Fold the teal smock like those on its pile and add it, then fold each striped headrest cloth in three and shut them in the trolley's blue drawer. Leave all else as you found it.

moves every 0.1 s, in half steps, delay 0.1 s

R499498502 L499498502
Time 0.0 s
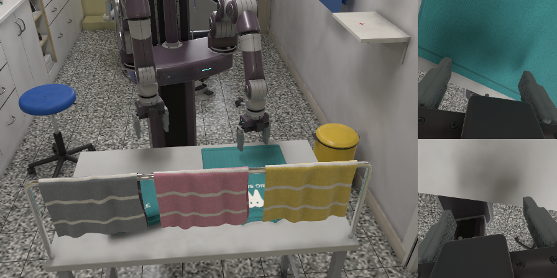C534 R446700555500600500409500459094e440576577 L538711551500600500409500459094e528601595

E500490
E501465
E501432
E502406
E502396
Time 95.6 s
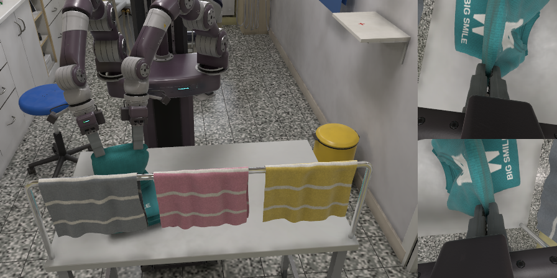C534 R419672482522595479531472409007e407576551 L445672491496595470469527591008e474582562

R514518465 L514518467
R514518463 L514520465
R514520465 L514520465
R512522469502500502500 L514522469502498502500
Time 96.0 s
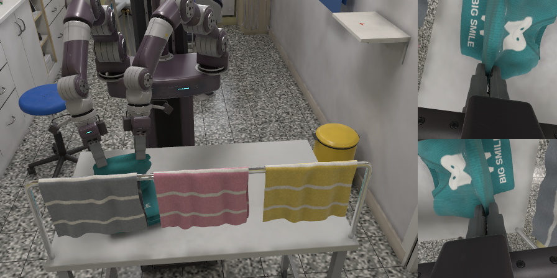C534 R422676474522595479531473409007e408582544 L448676483496595470469527591008e474588556

R511524473504500502500 L513526473504498502500
R511528475504500500500 L511530475504500502500
R511530475504500502500 L511530477504500502500
R511530477504500502500 L510530479506500503500
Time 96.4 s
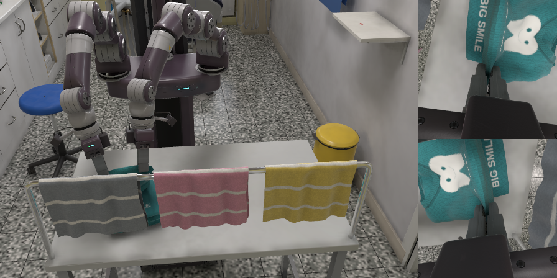C534 R424683468521596483532477408007e410591537 L450683477494596474468523592008e475596550

R508528479504500502500 L508528479
R508528481 L508528481502500500500
R508526481500500500500 L508526481
R508524483 L508526483
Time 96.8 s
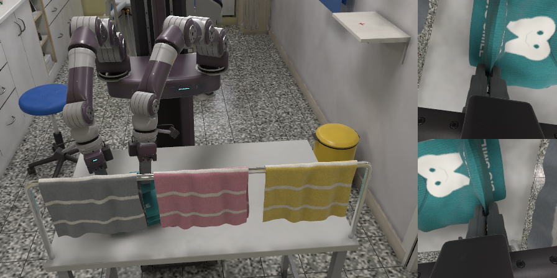C534 R426689463520597485532479408006e411599532 L452689473494597476469521593008e476604545

R508524483 L508524485
R508524485 L508524485
R506524487 L508524487
R505524489 L507526489
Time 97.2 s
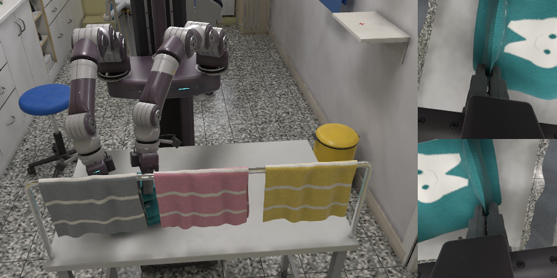C534 R427695459520597485532479408006e411606529 L453695468494597476469521593008e476611542

R505524491 L507526491
R505522491 L505522491
R505518492 L505518494
R502510498 L502510498
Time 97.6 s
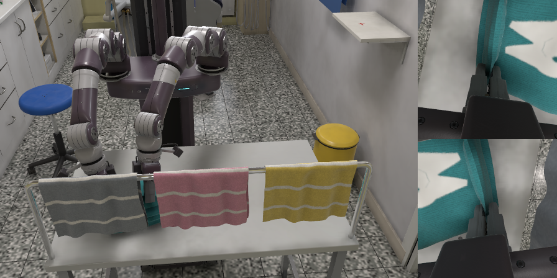C534 R428700457520597485532479407007e412612527 L454700466494597476468521593008e477617540

hold
hold
L502500502
R502496502 L502498502
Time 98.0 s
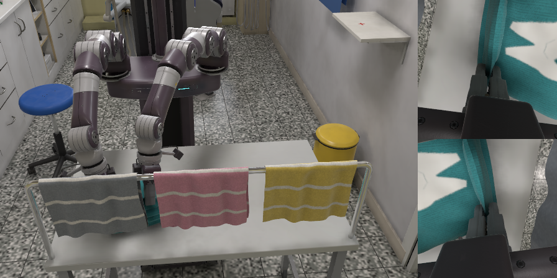C534 R428701457520597485532479408007e412612527 L454701466494597476468521593008e476617540

R499480508498500500500 L501480508498500500500
R496462514496500500500 L498462514496500500500
R494446517494500499500 L496446520496500500500
R494440521 L495440524496498500500
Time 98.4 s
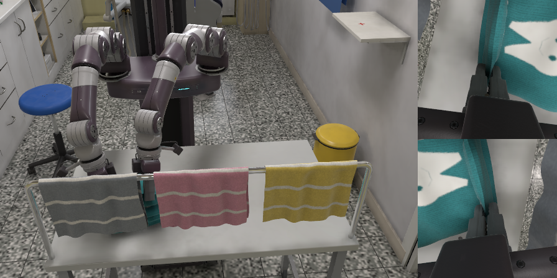C534 R427693459521596482531476408007e411604530 L453693468494596473468524592008e476609543

R493442525496500498500 L495440526496498498500
R493446529 L495448530498500498500
R490448533498498500500 L492450531
R490450535498498500500 L490450535498500500500
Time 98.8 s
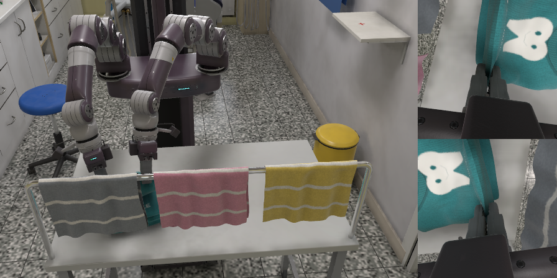C534 R425683464522596480531474409007e410592536 L452683473495596471469526591008e476598549

R490452537498500500500 L490452537496500500500
R489454541498500500500 L490454539
R487456543498500500500 L489456541498500498500
R487456543498500500500 L489458543
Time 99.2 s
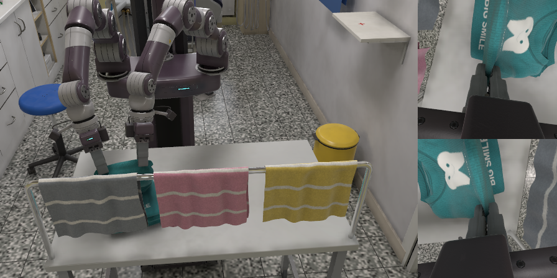C534 R422672473522595477531471409007e408582545 L449672482496595469469529591008e475587556

R487458545498500500500 L487460545498500500500
R487462547498500500500 L487462547498500500500
R487464543498500500500 L489464543498500498500
R490468537498498500500 L490468537498500498500
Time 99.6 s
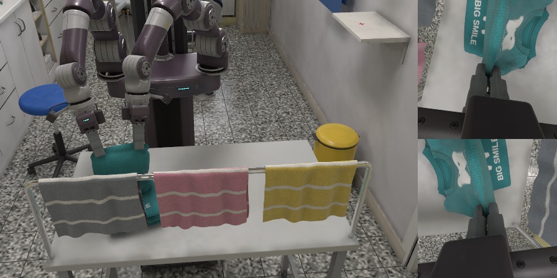C534 R419665481523594475530469410007e406573554 L446665490497594467469530590008e475579564

R492474531 L490474531
R493478527 L493478527
R493480523 L495480524
R496482522 L496482522
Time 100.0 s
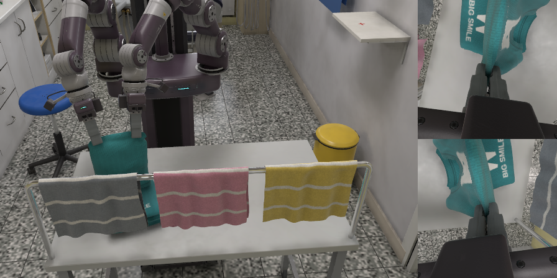C534 R417661487523594475531469410007e406569560 L444661496497594467469531590008e475575569

R496484518500500500500 L496484518
R496488516 L498486516
R499492510
R502496504
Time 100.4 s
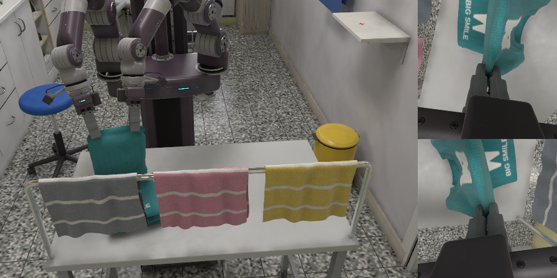C534 R416658490523594475531469410007e405567563 L443658499497594467469531590008e475573572

hold
hold
hold
hold
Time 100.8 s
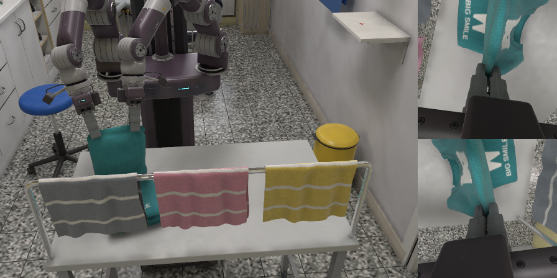C534 R416658490523594475531469410007e405567563 L443658499497594467469531590008e475573572

R502496504
L504498504
hold
hold
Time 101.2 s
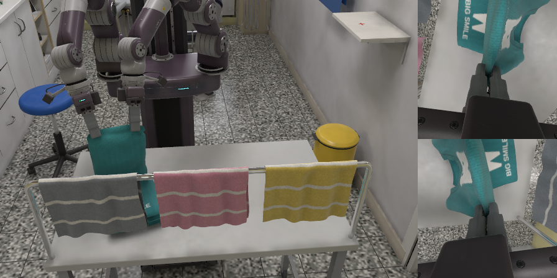C534 R416658490523594475531469410007e405567563 L443658499497594467469531590008e476573572

hold
hold
hold
R502498502500500500500
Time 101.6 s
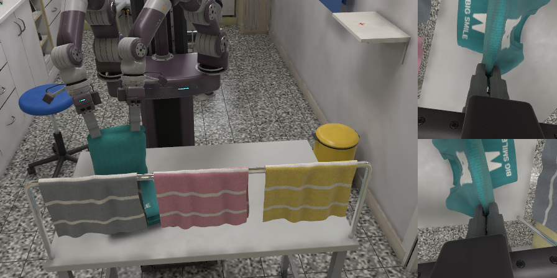C534 R416658490523594475531469410007e405567563 L443658499497594467469531590008e476573572

hold
hold
hold
hold
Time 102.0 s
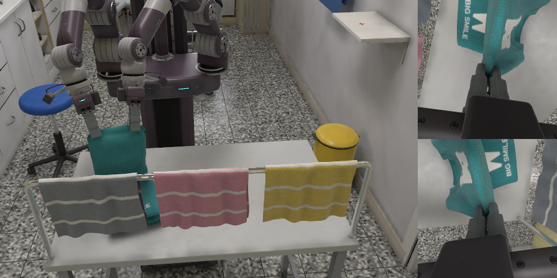C534 R416658490523594476531469410007e405567563 L443658499497594467469531590008e476573572

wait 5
R499500512 L499500512
R496502522502500500500 L496502522502498500500
R492502531504500500500 L492504531
R490504533 L492506533504500502500
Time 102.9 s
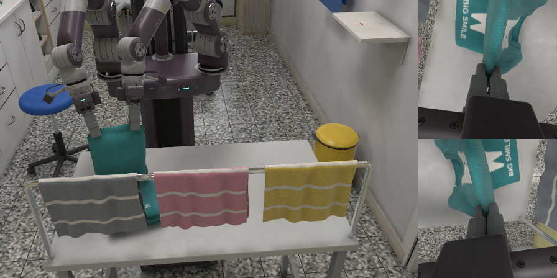C534 R416659492523594476531470410007e405566565 L442659502497595468469530590008e475572573

R491506529502500502500 L493506529
R494508521504500502500 L495508524504500500500
R498512514 L498512514504500500500
R499516508504500502500 L501516508504500502500
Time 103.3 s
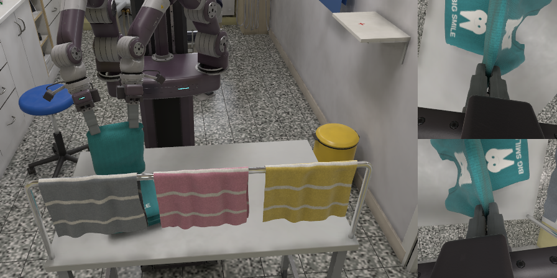C534 R414661498522595479531472409007e404566567 L440661507496595470469528591008e475572575

R502518504506500503500 L502518504504500502500
R502518502506500503500 L504518502504500500500
R502512496504500502500 L504514496506500501500
R505508489504500502500 L505508489504500502500
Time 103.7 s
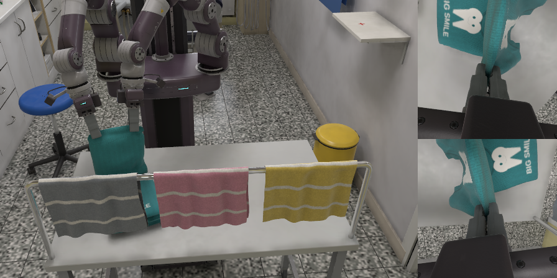C534 R414665498521596482531476408007e405568563 L440665507495596473469524592008e474574572

R508506481 L508506481504500502500
R511504475504500500500 L513506475504498502500
R513504473 L513504471
R513506471502500502500 L514504469502500500500
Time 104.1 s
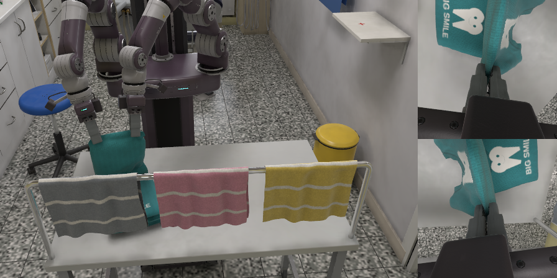C534 R416667492520597485532479407007e405571558 L442667501494597476468521592008e475577568

R512504469502500502500 L513506471502500500500
R512504467 L514506469
R514508465 L514508465502500502500
R514512465502500500500 L514512465
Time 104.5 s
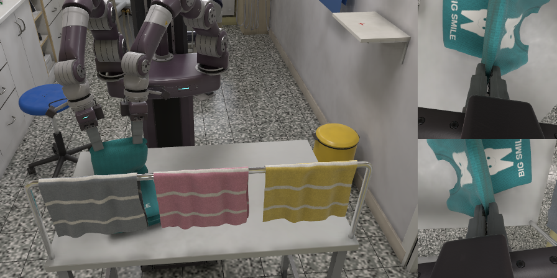C534 R418668486519597487532481407007e407575552 L445668495493597478468519593008e475581562

R514516463 L514518463
R514520463 L514522463500498500500
R514524463 L516524464
R514528463 L516526464500500500500
